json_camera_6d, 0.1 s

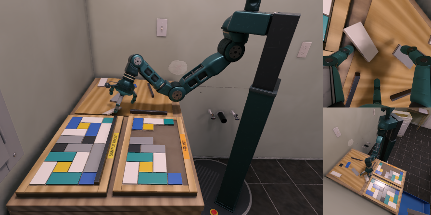R -223 -32 1062, -38 62 69, 16 -69 70, 124, tips 0 -71 153, 61 35 152, -61 35 153. Base. Camera 565, 6 -87 -49
{"arm": {"position": [-0.223, -0.032, 1.062], "rotation": [-0.912, -0.377, -0.163, 0.160, -0.692, 0.704], "gripper": 0.124, "thumb": [0.000, -0.071, 0.153], "index": [0.061, 0.035, 0.152], "middle": [-0.061, 0.035, 0.153]}, "base": [0.000, 0.000, 0.000]}

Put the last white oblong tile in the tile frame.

{"arm": {"position": [-0.224, -0.022, 1.069], "rotation": [-0.911, -0.379, -0.163, 0.162, -0.692, 0.703], "gripper": 0.124, "thumb": [0.000, -0.071, 0.153], "index": [0.061, 0.036, 0.152], "middle": [-0.061, 0.035, 0.152]}, "base": [0.000, 0.000, 0.000]}
